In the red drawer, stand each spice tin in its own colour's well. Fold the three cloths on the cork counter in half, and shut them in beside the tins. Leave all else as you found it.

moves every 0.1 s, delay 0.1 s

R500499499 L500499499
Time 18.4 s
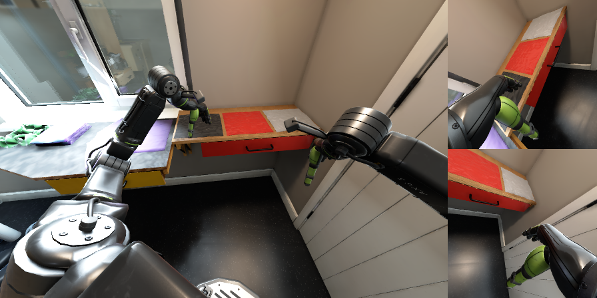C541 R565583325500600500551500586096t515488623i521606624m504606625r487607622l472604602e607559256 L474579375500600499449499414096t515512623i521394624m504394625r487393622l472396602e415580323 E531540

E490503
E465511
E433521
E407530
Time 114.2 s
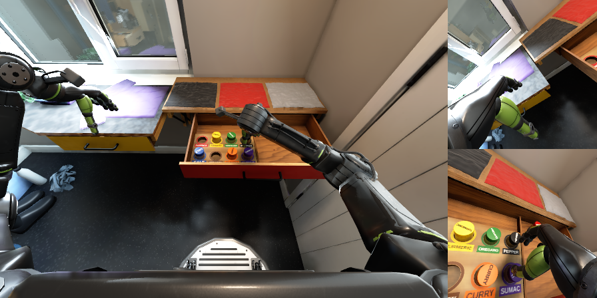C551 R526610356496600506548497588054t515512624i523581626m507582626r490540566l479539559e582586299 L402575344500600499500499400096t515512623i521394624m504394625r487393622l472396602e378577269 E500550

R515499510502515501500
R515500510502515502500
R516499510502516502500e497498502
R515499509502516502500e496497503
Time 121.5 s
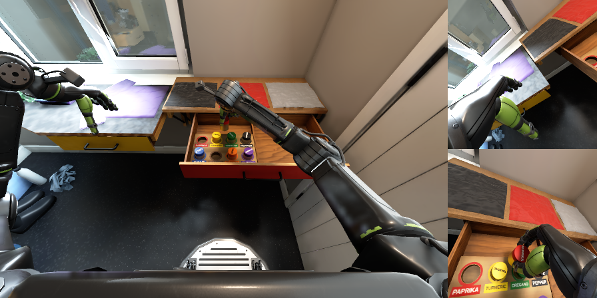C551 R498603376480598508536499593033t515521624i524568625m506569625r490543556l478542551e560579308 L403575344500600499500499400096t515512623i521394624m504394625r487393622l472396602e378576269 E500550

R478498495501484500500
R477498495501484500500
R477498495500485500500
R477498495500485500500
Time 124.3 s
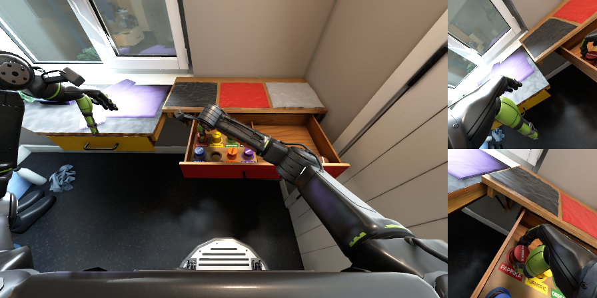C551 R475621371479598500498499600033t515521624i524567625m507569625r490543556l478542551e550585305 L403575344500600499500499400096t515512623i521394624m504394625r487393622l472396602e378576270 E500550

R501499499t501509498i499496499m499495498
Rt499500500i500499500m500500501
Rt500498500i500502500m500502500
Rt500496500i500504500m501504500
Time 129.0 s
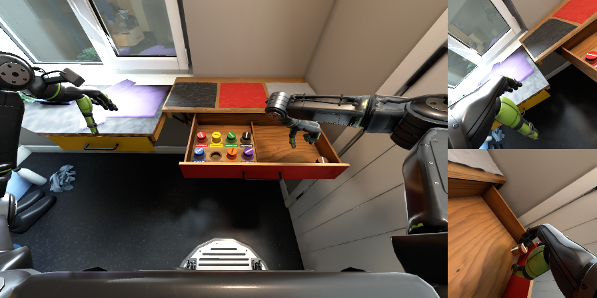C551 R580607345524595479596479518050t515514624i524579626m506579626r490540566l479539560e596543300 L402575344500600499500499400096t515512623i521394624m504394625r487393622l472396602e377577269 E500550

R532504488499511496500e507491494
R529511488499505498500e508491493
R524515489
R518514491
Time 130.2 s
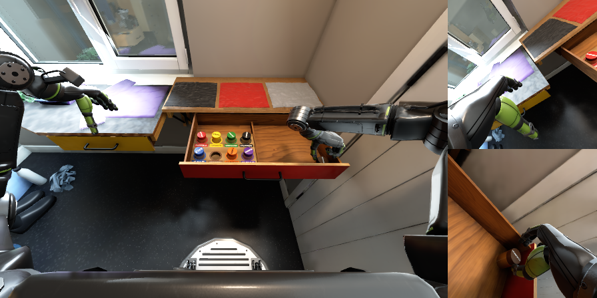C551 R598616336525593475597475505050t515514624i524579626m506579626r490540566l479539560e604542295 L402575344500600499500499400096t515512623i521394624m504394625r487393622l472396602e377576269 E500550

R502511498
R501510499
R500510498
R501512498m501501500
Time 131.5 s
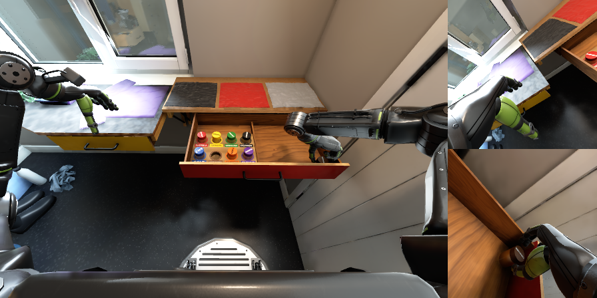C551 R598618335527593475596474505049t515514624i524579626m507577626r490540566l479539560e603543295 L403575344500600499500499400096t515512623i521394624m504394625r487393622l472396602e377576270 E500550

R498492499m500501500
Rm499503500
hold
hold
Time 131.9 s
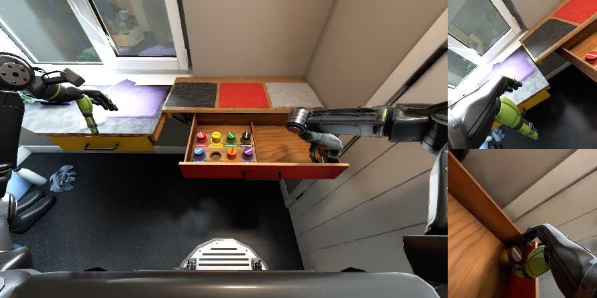C551 R597617335525593475597475505050t515514624i524579626m507579626r490540566l479539560e603542295 L402575344500600499500499400096t515512623i521394624m504394625r487393622l472396602e377576269 E500550

R500500500499503496500t500497500i500503500m499504500
R500501500498505493500
R500502500498506491500
R501503500498507491500
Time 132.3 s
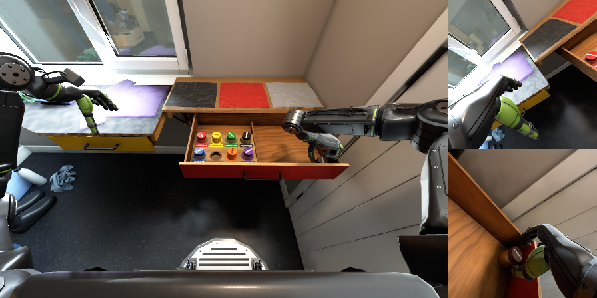C551 R597617335533590470594465499056t515512624i524582626m506582626r490540566l479539560e599544298 L402575344500600499500499400096t515512623i521394624m504394625r487393622l472396602e377576269 E500550

R501503500498507491500e482506512
R501503500498506491500e479502513
R500502500498506491500e477501513
R501503500498506492500e477501512
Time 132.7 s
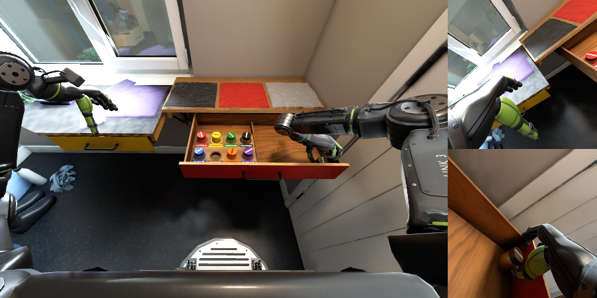C551 R598618336540584465589454493056t515512624i524582626m506582626r490540566l479539560e590546304 L402575344500600499500499400096t515512623i521394624m504394625r487393622l472396602e377576269 E500550

R501505500499504495500
R501506500
R502507499
R501507499
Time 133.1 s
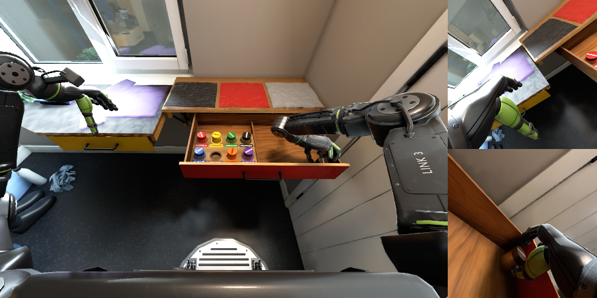C551 R598621336543582462586450490056t515512624i524582626m506582626r490540566l479539560e586547306 L402575344500600499500499400096t515512623i521394624m504394625r487393622l472396602e377576269 E500550

R500508499
R500508500
R501507500
R501507499
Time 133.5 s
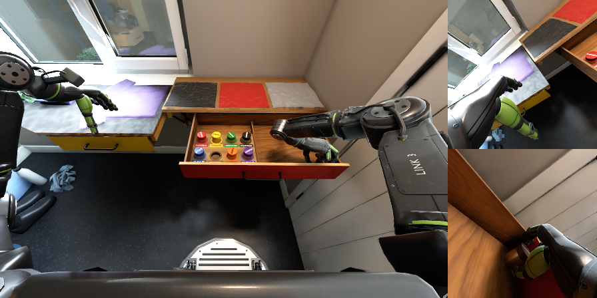C551 R598624336543582462586450490056t515512624i524582626m506582626r490540566l479539560e586550306 L402575344500600499500499400096t515512623i521394624m504394625r487393622l472396602e377576269 E500550

hold
hold
R500499499
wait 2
R499499500500500501500
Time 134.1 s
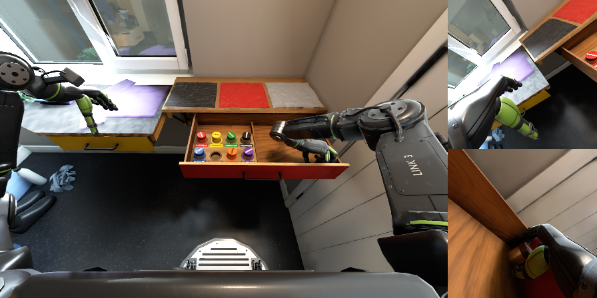C551 R598626336543582462586450490056t515512624i524582626m506582626r490540566l479539560e585551306 L402575344500600499500499400096t515512623i521394624m504394625r487393622l472396602e377576269 E500550

R497499500501500502500
R496498501502500504500
R496497501503500507500
R497497500503499509500
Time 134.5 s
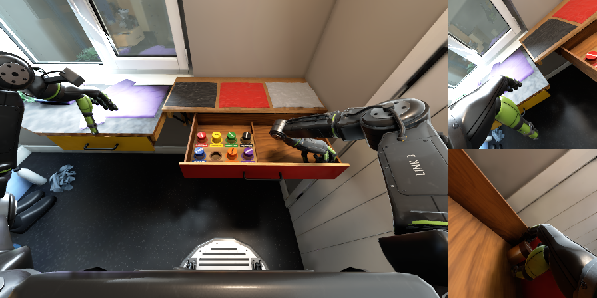C551 R596625336538585464589456489056t515512624i524582626m506583626r490540566l479539560e587549306 L402575344500600499500499400096t515512623i521394624m504394625r487393622l472396602e377576269 E500550

R497497500503499509500
R497496500503500509500
R497496501504500510500
R498496500504500510500e512491493
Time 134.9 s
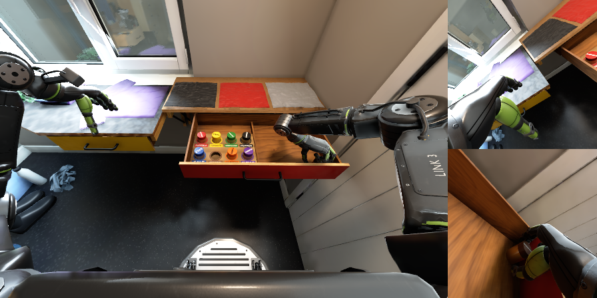C551 R594624337526592469594469488056t515512624i524582626m506583626r490540566l479539560e592546303 L402575344500600499500499400096t515512623i521394624m504394625r487393622l472396602e377576269 E500550

R498496500504500509500e511492493
R498496500503499509500e512494492
R498497500503499509500e512493491
R499496500503500509500
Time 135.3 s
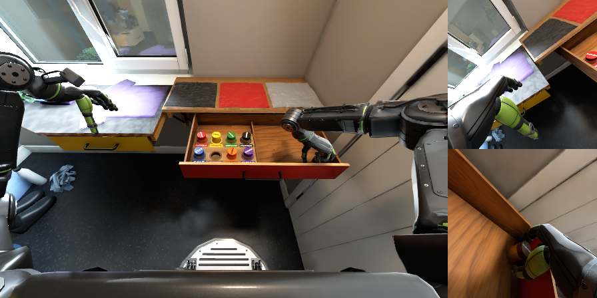C551 R592623337513596474598483487056t515512624i524582626m506583626r490540566l479539560e598543299 L402575344500600499500499400096t515512623i521394624m504394625r487393622l472396602e377576269 E500550

R499497499503500507500
R499498499502500504500
hold
hold
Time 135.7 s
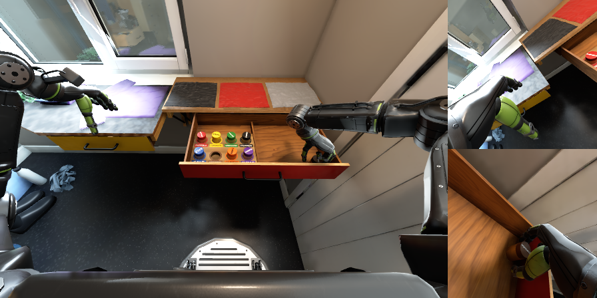C551 R592623338507597477599490487056t515512624i524582626m506583626r490540566l479539560e600542297 L402575344500600499500499400096t515512623i521394624m504394625r487393622l472396602e377576269 E500550

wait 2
Rt500506500i500495500m500494500
hold
Ri500495500m500494500
Rt500504500i500494500m500494500
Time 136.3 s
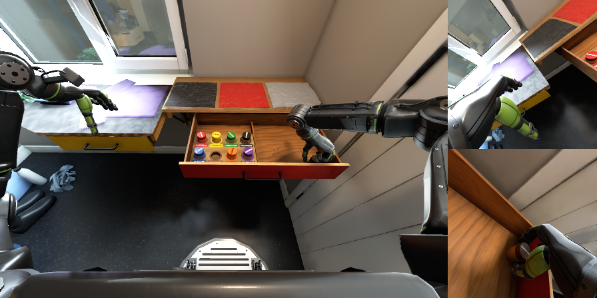C551 R592623337507597477599490487046t515517624i524577626m506577626r490540566l479539560e600542297 L402575344500600499500499400096t515512623i521394624m504394625r487393622l472396602e377576269 E500550

Rt500504500i500494500m500494500
Ri500494500m500494500
Rt500504500i500494500m500494500
Rt500499500i500494500m500499500
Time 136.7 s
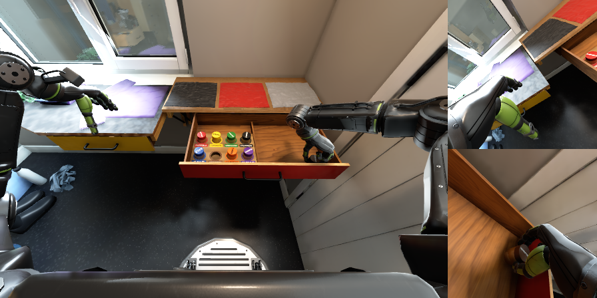C551 R592623337507597477599490487036t515520624i524570626m506571626r490540566l479539560e600542297 L402575344500600499500499400096t515512623i521394624m504394625r487393622l472396602e377576269 E500550

Rt500501500i500498500m500498499
Rt500509499i499497499m500496498r500500499l500500499
Rt501516497i499495498m500493497r500500497l500500497
Rt502519496i499492498m500491497l501500497
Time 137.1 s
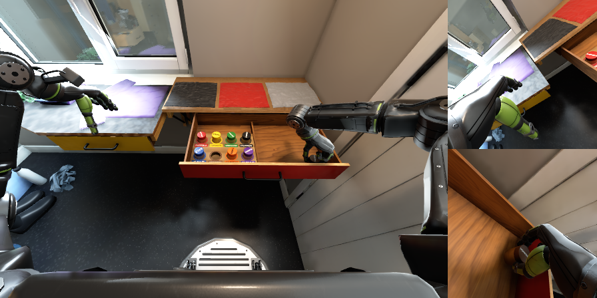C551 R592623338507597477599490487034t515520625i524568626m506570625r490540565l479539558e600542297 L402575344500600499500499400096t515512623i521394624m504394625r487393622l472396602e377576269 E500550

Ri499492498r500500497
Rt501518496i499491498m500490497r500500497l501501497
Rr500500497
Rr500500497l500500498
Rr500500497l500500498
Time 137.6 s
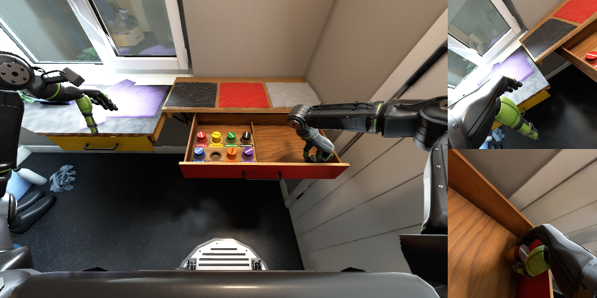C551 R592623337507597477599490487033t515521624i524568625m506569625r490540560l479540554e600542297 L402575344500600499500499400096t515512623i521394624m504394625r487393622l472396602e377576269 E500550

R501498500
R500492501
R499485502r500501498l500501498
R493478504
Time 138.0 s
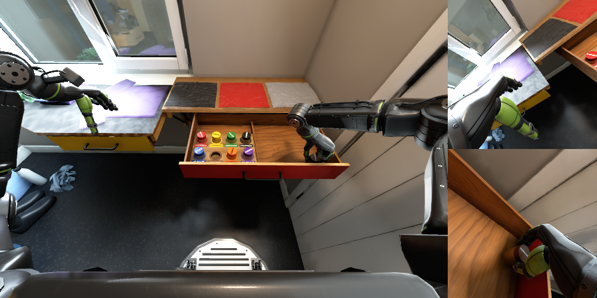C551 R591620338507597477599490487033t515521624i524568625m506569625r490540558l479540552e600540297 L402575344500600499500499400096t515512623i521394624m504394625r487393622l472396602e377576269 E500550

R487473506
R481473508500497500500m500491498r499501499l500501499
R476476507500495500500
R470479506500493500500
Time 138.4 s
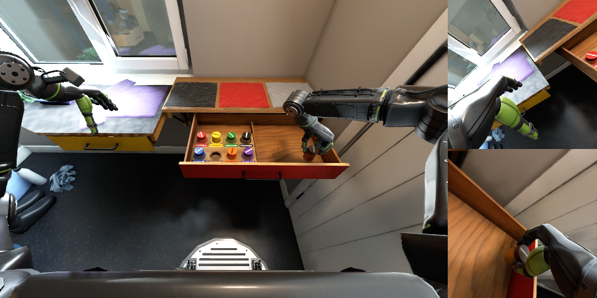C551 R582608342508597477599490492033t515521624i524568625m506569626r490541556l478542551e597536299 L402575344500600499500499400096t515512623i521394624m504394625r487393622l472396602e377576269 E500550

R466482506500491500500t502518496r500502499e480489510
R464486505500490500500e477490511
R464491504500490500500e478494510
R465496502500488500500e480498509
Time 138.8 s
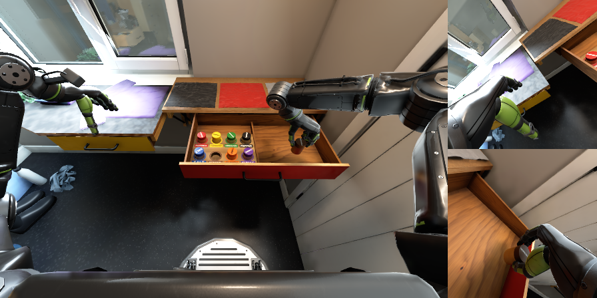C551 R569604344511597478599490505033t516521624i524568625m506569626r490543556l478542550e588532303 L402575344500600499500499400096t515512623i521394624m504394625r487393622l472396602e377576269 E500550

R466498501500486501500e480496508
R466499501500485501500
R465499501500484500500
R465499500500484500500
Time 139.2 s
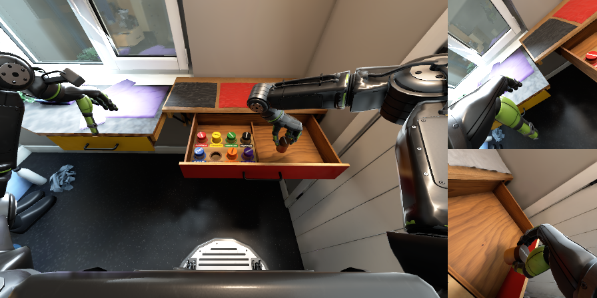C551 R554603345515597481596490527033t516521624i524568625m506569626r490543556l478542550e579531306 L402575344500600499500499400096t515512623i521394624m504394625r487393622l472396602e378576269 E500550

R465499500500484501500
R465499501500484501500
R465499500500484500500
R465499500500484500500e476497504
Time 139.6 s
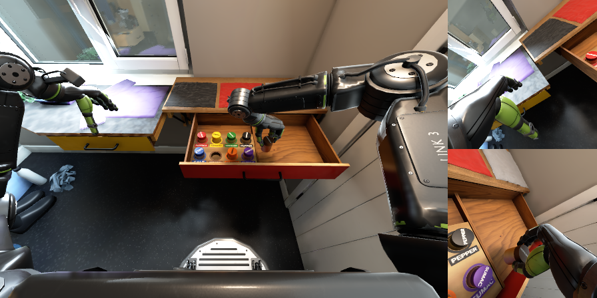C551 R538603346519597485587490549033t516521624i524568625m506569626r490543556l478542550e570531309 L402575344500600499500499400096t515512623i521394624m504394625r487393622l472396602e378576269 E500550

R465499500501484500500e476496503
R466499500501485500500e477499503
R466499500500485501500e479499502
R466499499500484501500
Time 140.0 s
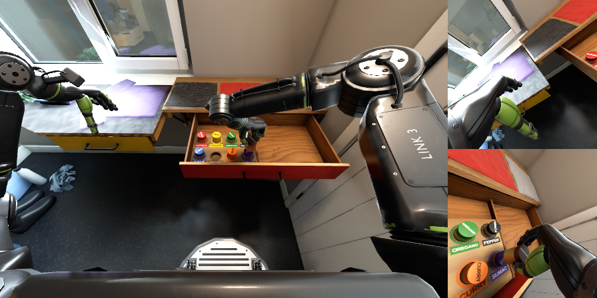C551 R523603347522597490573490568033t516521624i524568625m506569626r490543556l478542550e560530310 L403575344500600499500499400096t515512623i521394624m504394625r487393622l472396602e378576269 E500550

R466498499500484500500
R467499499500484500500
R468499499501485501500
R468499499501485501500
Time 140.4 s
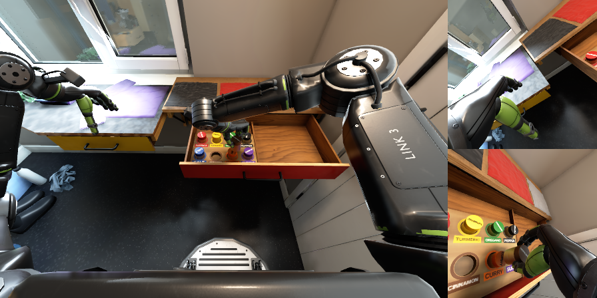C551 R508603347524597496555490583033t516521624i524568625m506569626r490543556l478542550e552530310 L403575344500600499500499400096t515512623i521394624m504394625r487393622l472396602e378576269 E500550

R468500499500485500500
R467503499500488500500e482516502
R468508499500492501500e484528504
R478517499500496501500e487532504
